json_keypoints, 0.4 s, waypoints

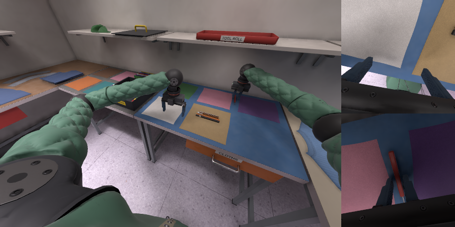R 1026 -118 780, 0 0 -100, 0 -100 0, 23. L 620 234 831, 0 0 -100, 0 -100 0, 110. Base. Camera 141 37 1267, 69 31 -66, 41 -91 0
{"right": {"points": [1025.8, -117.9, 900.0, 1025.6, -96.1, 780.1, 1025.5, -139.0, 780.0]}, "left": {"points": [620.7, 234.2, 950.9, 620.4, 169.1, 831.0, 620.4, 299.1, 830.8]}, "base": [0.0, 0.0, 0.000]}

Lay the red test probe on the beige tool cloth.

{"right": {"points": [1024.7, -117.9, 895.6, 1024.4, -107.6, 775.6, 1024.4, -127.6, 775.6]}, "left": {"points": [620.5, 234.3, 950.9, 620.3, 169.2, 830.9, 620.3, 299.2, 830.9]}, "base": [0.0, 0.1, 0.000]}
